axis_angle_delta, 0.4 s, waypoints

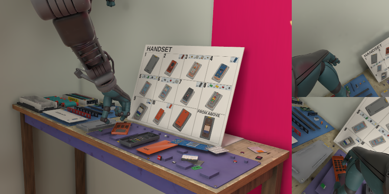R 249 -230 32, -4 1 -100, 99 13 -4, 35, tips 15 12 111, 15 81 112, 6 44 74, -10 40 66. L 340 -21 445, 0 0 -100, -100 0 0, 96, tips 15 12 123, 21 -106 124, 4 -106 125, -13 -107 122. Base. Camera -343 -997 296, 68 71 -18, 73 -69 2

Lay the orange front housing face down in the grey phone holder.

right position: 1.1 -0.4 -0.2; rotation: -0.07 -0.01 -1.00 28.4; gripper: 3.5; thumb: 0.0 0.1 0.0; index: 0.0 0.0 0.0; middle: 0.0 0.0 0.0; ring: 0.0 0.0 -0.1
left position: 0.0 0.0 0.0; rotation: 0.66 -0.75 0.02 0.1
base: 0.0 0.0 0.0
